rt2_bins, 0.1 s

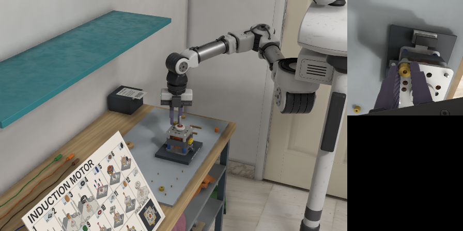R 649 -20 938, 0 0 -100, -93 -37 -1, 16. Base. Camera 102 1380 1733, 33 -83 -46, -93 -38 2

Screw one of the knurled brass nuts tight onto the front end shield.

0 128 128 128 130 129 81 234 128 128 128
